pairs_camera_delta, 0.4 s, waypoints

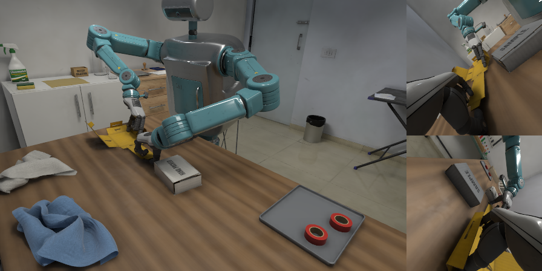R -277 -8 972, -26 94 23, 60 34 -72, 60, tips 13 -3 124, 14 100 125, 7 44 73. L -189 80 801, -26 79 55, 75 53 -40, 22, tips 17 -21 107, 17 -73 108, 6 -44 74. Base. Camera 408, 3 -91 -40

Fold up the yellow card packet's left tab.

R: position x=-2 y=+5 z=+2 rotation rx=-0.5 ry=+0.1 rz=-0.7 grip=-3 thumb thumb_x=+3 thumb_y=+3 thumb_z=+0 index index_x=+1 index_y=+1 index_z=+0 middle middle_x=+0 middle_y=+0 middle_z=+1 | L: position x=-4 y=+0 z=+5 rotation rx=-1.1 ry=+0.6 rz=-1.4 grip=-1 thumb thumb_x=-1 thumb_y=-1 thumb_z=-1 index index_x=+0 index_y=+0 index_z=+0 middle middle_x=+0 middle_y=+0 middle_z=+0 | base forward=+0 left=+0 turn_left=+0.0
